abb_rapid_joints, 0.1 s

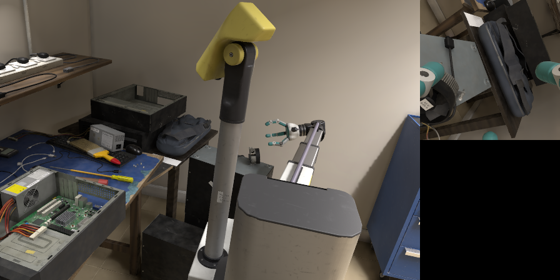R joints 12 200 203 74 -112 -36, 832 64 131, -18 95 -25, 82 28 49, 97, tips 0 -57 147, 49 28 147, -49 28 146. Torso joints 474. Camera -785 93 784, 90 15 -41, 21 -97 10
MoveAbsJ [11.7,200.4,202.9,74.2,-111.5,-36.2], vmax, fine, tool0;
g_MoveTo 97.5;
Set_thumb [0.0,-56.8,146.5];
Set_index [49.2,28.5,146.8];
Set_middle [-48.9,28.3,146.5];
Set_torso [473.6];

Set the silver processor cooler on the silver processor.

MoveAbsJ [11.6,200.5,203.1,74.3,-111.5,-36.2], vmax, fine, tool0;
g_MoveTo 98.0;
Set_thumb [0.0,-56.9,146.5];
Set_index [49.9,28.5,147.0];
Set_middle [-49.2,28.4,146.5];
Set_torso [467.2];
